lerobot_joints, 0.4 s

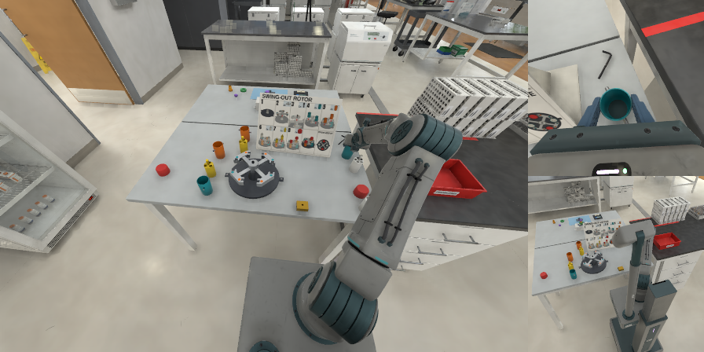R joints 31 51 19 81 -40 12 -154, 771 -227 76, 63 -14 -77, -22 -98 -1, 53. Torso joints 532. Base. Head 6 50. Camera 0 158 689, 64 7 -77, 11 -99 0
{"j1.pos": 30.8, "j2.pos": 51.4, "j3.pos": 19.2, "j4.pos": 81.2, "j5.pos": -40.3, "j6.pos": 11.6, "j7.pos": -154.0, "grip.pos": 48, "t1.pos": 532.0, "forward.pos": 0.0, "left.pos": 0.0, "turn_left.pos": 0.0, "pan.pos": 6.0, "tilt.pos": 49.9}

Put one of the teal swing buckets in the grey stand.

{"j1.pos": 30.6, "j2.pos": 49.7, "j3.pos": 19.2, "j4.pos": 82.1, "j5.pos": -40.1, "j6.pos": 12.3, "j7.pos": -153.2, "grip.pos": 39, "t1.pos": 532.1, "forward.pos": 0.0, "left.pos": 0.0, "turn_left.pos": 0.0, "pan.pos": 6.0, "tilt.pos": 49.9}
